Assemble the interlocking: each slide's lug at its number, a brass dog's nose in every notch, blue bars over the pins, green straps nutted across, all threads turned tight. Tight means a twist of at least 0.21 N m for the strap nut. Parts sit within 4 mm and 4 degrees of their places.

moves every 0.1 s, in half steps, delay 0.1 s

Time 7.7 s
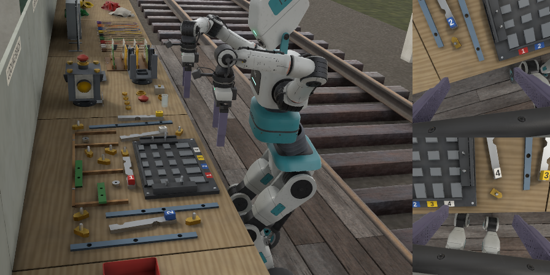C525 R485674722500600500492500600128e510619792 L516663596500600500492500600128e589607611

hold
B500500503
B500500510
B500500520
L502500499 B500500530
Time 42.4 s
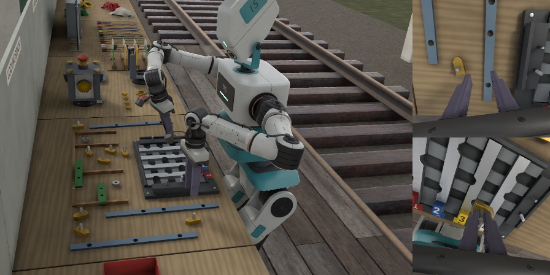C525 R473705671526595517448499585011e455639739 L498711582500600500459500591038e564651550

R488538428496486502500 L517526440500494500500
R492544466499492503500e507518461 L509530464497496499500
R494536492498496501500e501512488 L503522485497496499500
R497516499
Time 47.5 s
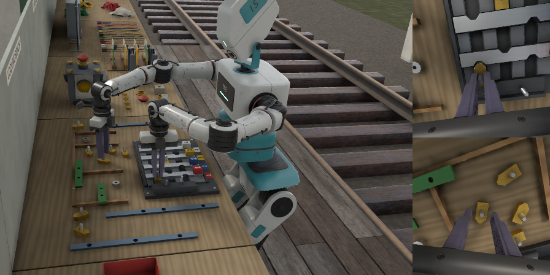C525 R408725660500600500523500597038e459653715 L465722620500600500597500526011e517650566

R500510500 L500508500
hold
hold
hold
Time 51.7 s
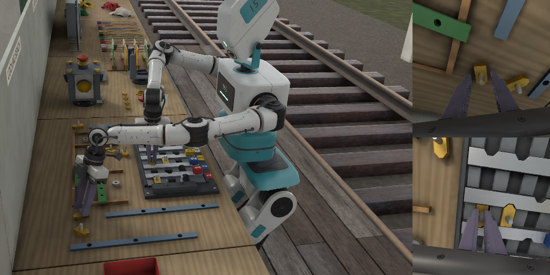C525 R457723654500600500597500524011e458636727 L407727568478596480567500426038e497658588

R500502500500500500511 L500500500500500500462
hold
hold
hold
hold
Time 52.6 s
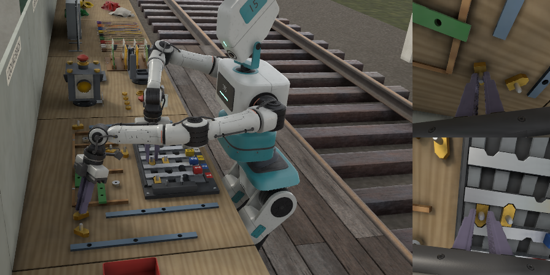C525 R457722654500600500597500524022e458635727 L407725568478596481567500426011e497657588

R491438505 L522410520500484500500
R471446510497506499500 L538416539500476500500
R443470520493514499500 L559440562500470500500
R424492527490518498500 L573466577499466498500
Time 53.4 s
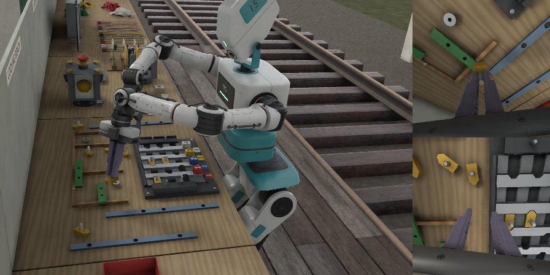C525 R431710663501599489600499504038e456634741 L434704596488595472593501463011e507641577

R413498528487522502500 L585500592503462496500e494490510
R414498530487520502500 L586500593501462497500e487492518
R414500530490520503500 L587500595499462498500e484492522
R412500529490520503500 L586502593502462499500e482488527
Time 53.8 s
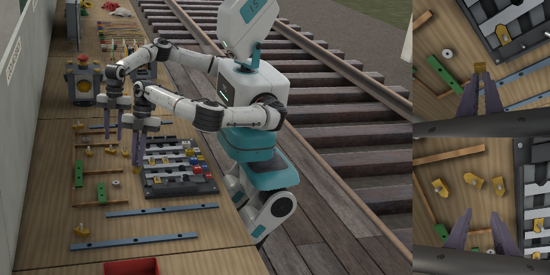C525 R414710669499598481599499489038e456637745 L450704613496595470599500488011e506639579

R412500529488520504500 L584502594502464499500e483472533
R418506528489520505500 L582510591501464497500e480474540
R430516525491518505500 L578522586501464497500e474492542
R450526516495512503500 L561536568502470499500
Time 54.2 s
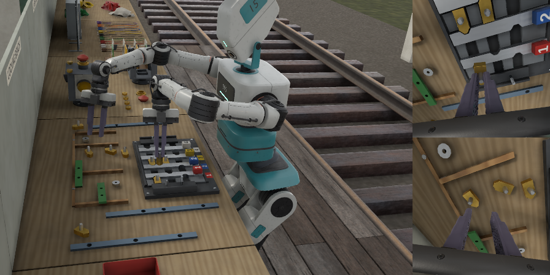C525 R396711676493596474597500474038e455642746 L468706633504595470599501515011e502635586

R476534506496506502500 L533544539502480499500
R493530499 L513540516
R500516500 L503520505502496499500
L501504502
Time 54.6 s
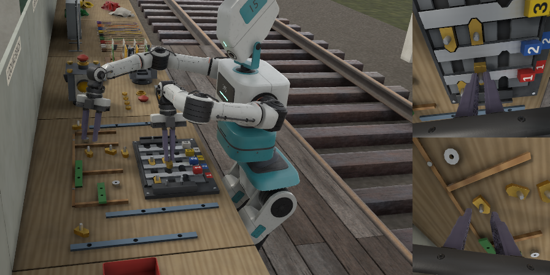C525 R391717677491595472596500470038e454647745 L475714640508596472596500528011e498638591

hold
hold
R498512496 L500512500499502498500
R496526493503500501500 L502524499
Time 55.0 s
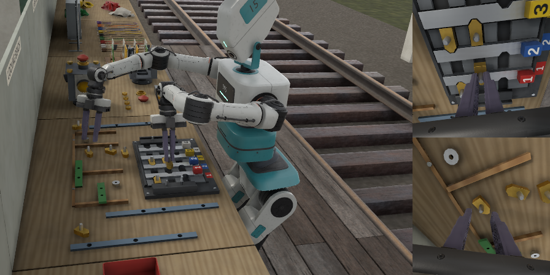C525 R391718677491595472596500470038e454648745 L475715640508596472596500528011e498639591

R495538489 L499532498
R496540488 L500532500
R498530492 L500524500
R498516496 L500514500
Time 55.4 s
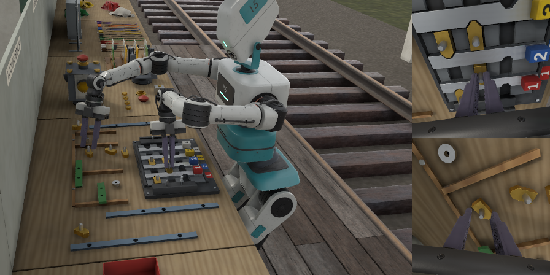C525 R390726675491596473596501471038e454652741 L475722640509596472596500527011e497643591

R499506498
hold
L500500500
hold
R498500501500500500462 L500502500500500500511
hold
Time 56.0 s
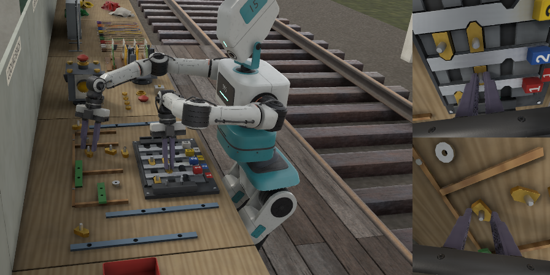C525 R390727674491596473596501470038e454652741 L475723640508596472596500527011e497643591

hold
R502500499
hold
hold
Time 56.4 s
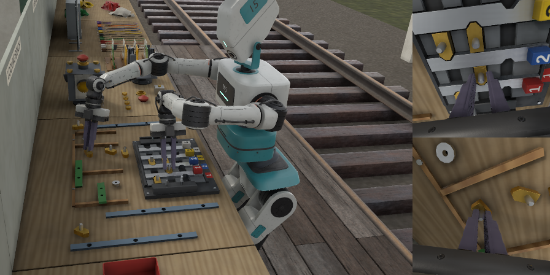C525 R390727674491596473596501470011e453652741 L475723640508596472596500527022e496643591

R500496500 L500494500
R500482500 L500472500
R500462500 L497450495498502501516e508468498
R507442501500502500500 L483442471497508499500e516464487
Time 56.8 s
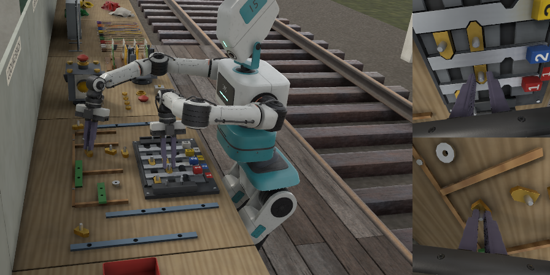C525 R390724674491596473596501471011e454650741 L475719640508596472596500527022e497640591

R515430503500504500500 L462446443495514498500
R530430507500506500500 L445466418493518499500
R546436510499508498500 L435486403493522499500
R561454514499510498500e515452560 L432496393490524498500
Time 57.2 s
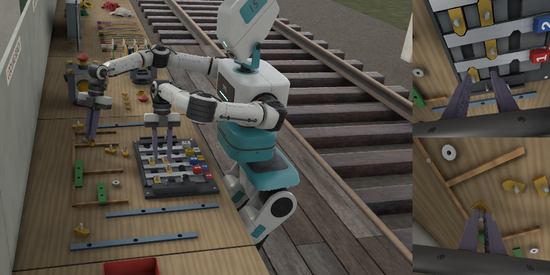C525 R394711675490596473595501468011e454643746 L467710629506594468598500518038e501636586

R573474516499510498500 L430500394489526501500
R582488519499508498500 L429500395489526501500e518500478
R582496519500508500500 L429500395489526501500e517500480
R581500517499510498500 L427500396490526503500e515506481
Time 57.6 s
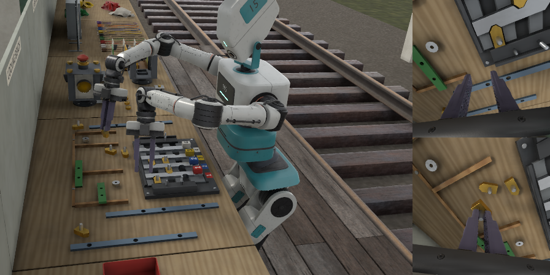C525 R411704679487596473592501460011e459633763 L450709602500592460600499497038e506637579

R581500517501510497500 L427500396490526503500e512508485
R581502517501508497500 L427500396490526503500e510506488
R581502517499508498500 L428498398491526505500
R580506520500510500500 L428500398491528505500
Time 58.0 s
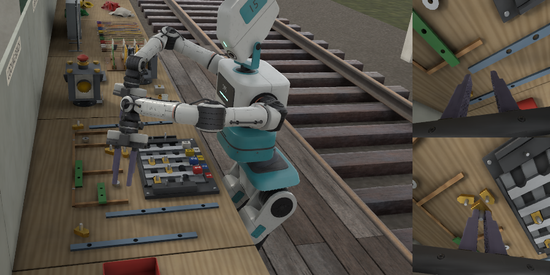C525 R427705683486596474589501454011e462630770 L436709582492589456598499480038e508639577

R579512518502510499500 L428506398489528505500
R571522516501508497500 L430516403489526505500
R558534513499508498500e506500512 L437528415492522506500
R533538508e501502502 L456538444494518505500
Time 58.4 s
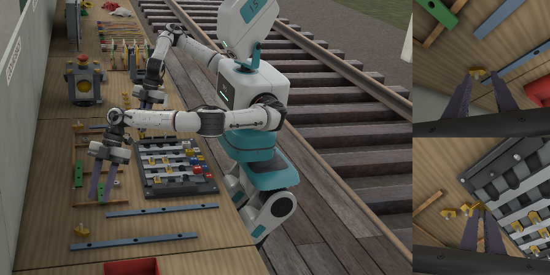C525 R444707687484596475585501448011e466628776 L421710559481586453592499461038e507643576

R511532503 L475540472496514505500
R503520501 L488526490
L495508498
hold
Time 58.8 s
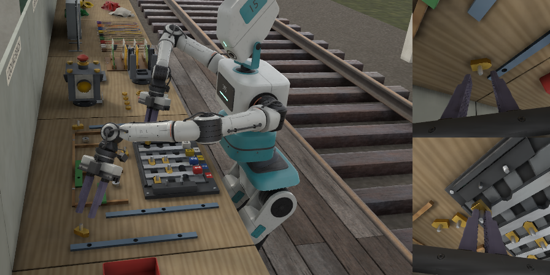C525 R448714688484596475584500446011e466630777 L415717551474584452588500452038e506648576

hold
R500498500500502500500
hold
R500504500 L498506496
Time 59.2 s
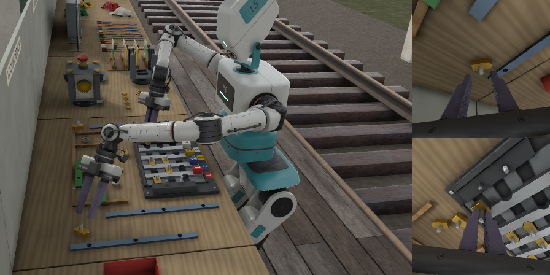C525 R449714688484596475584500445011e466629777 L415717551474584452588500453038e506649576

R498516501502500499500 L495514491500502500500
R497528504 L491526487
R498534501 L487536480
R500528500 L488536481
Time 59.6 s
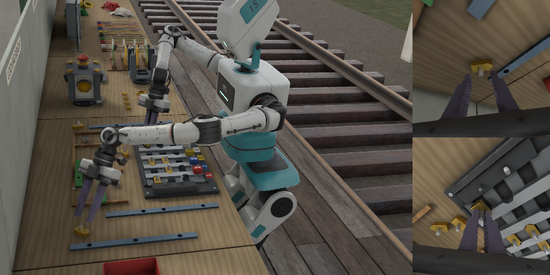C525 R448718688484596476584500445011e465631776 L414720549474584453588500452038e505651577

R500518500 L494522488
R500510500 L497508495498500501500
hold
L500502500
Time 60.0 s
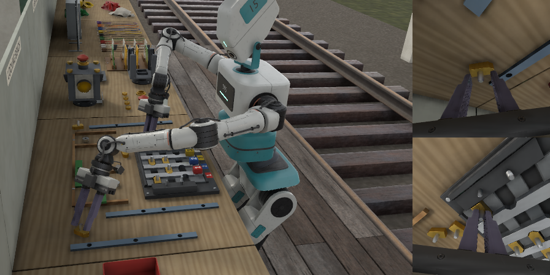C525 R448723688484596476584500445011e463633775 L412726546474584452588500452038e503654579

hold
hold
R500502500500500500511 L500500500500500500462
hold
hold
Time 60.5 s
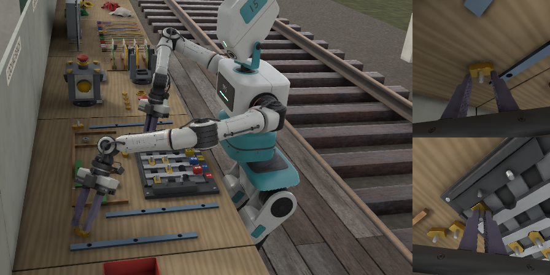C525 R448723688484596476584500445011e463633775 L412726546474584452588500452038e503655579

hold
hold
hold
R500488500 L500484500
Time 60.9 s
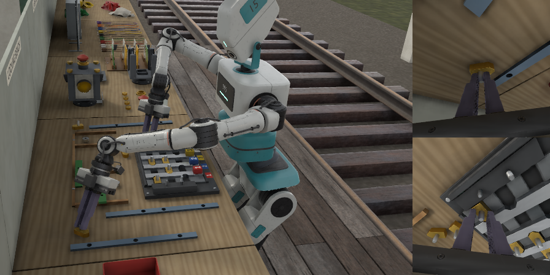C525 R448723688484596476584500445022e463633775 L412726546474584452588500452011e503655579

R500468500 L501458502500498500500e500474500
R490452507500504500516 L509430509500486500500e501458506
R472444519500510500500 L523408524500470500500e495448516
R447454532500516500500 L542414548500454500500
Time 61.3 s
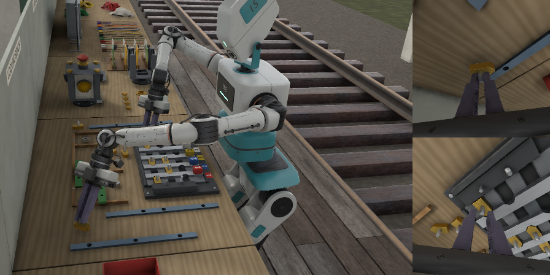C525 R447717689484596476583500444022e465631776 L413718547476584451590500456011e503650579

R429472541500520500500 L567440574500440500500
R418486546500524500500 L580470592499434498500
R417496549500524500500e507504514 L588488599501432497500
R417500549500524500500 L591498604502430499500
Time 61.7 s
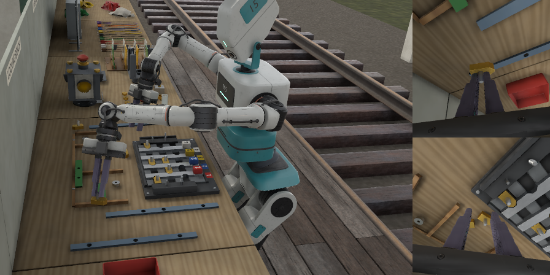C525 R430709698480596479572500431038e468631782 L428704564501584445600500502011e500641585

R414500548501524502500 L589500605500430500500e482488531
R415500550501524502500 L588502608501432497500e485472537
R417500549501524502500 L589500609501432497500e490462537
R417500549501526502500 L589500609502430499500e496466527
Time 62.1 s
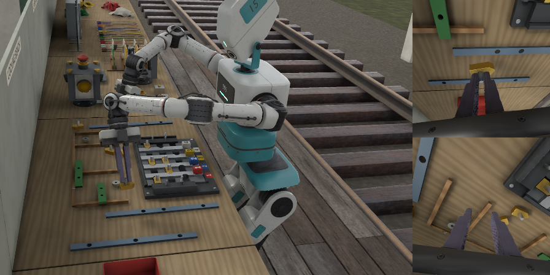C525 R411709709477596483558500419038e467633782 L447704588527584453586501551011e498635592

R417500549501526502500 L588500610502430499500e500472518
R417500549501524502500 L586502611501430497500e504482507
R417500549499524503500 L585500614501430497500e506490495
R416500547499524503500 L585502614502430499500e512492483
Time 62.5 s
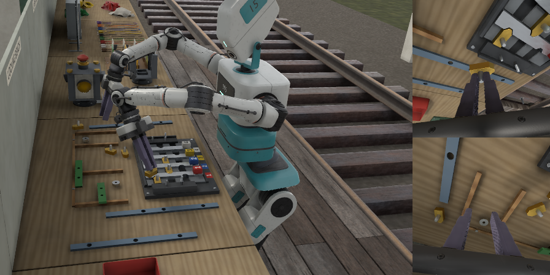C525 R393710720474596488542500409038e465635778 L466704612547584473549501587011e499630593

R416502547501524502500 L582502613502432499500e518490478
R420510545501524502500 L579510610502432499500e517502471
R425520543501522502500 L571522605502434499500
R441526534501518502500 L554534580504446498500
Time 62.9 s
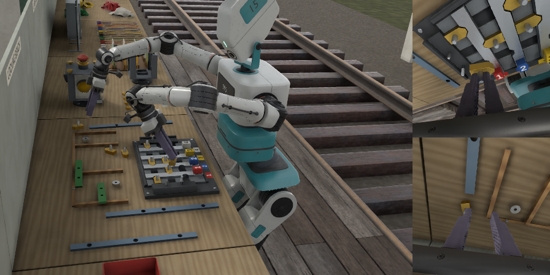C525 R375711731472596493524500403038e459640769 L484706636554584498501501600011e502630588

R465530520501514502500 L530544545504466498500
R482526509502508504500 L510538520502482499500
R492512502501504502500 L501518506
L501504502500498500500
